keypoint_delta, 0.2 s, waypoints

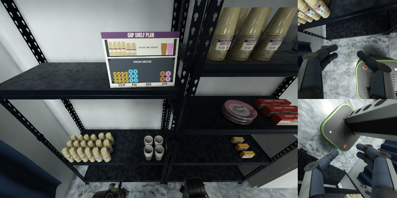R 176 855 108, -29 85 -44, -50 -52 -69, 44, tips 0 -31 145, 12 30 147, -12 30 146. L -193 889 215, -23 85 47, 94 32 -12, 47, tips 0 33 145, 12 -31 146, -12 -31 147. Base. Head 0 38. Camera 1597, 0 62 79, 100 0 0

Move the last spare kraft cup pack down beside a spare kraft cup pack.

R499500500503502504498498498t500501500i500499500m500500500 L499501500504502500496499501t500500500i500500500m500500500 B499500500
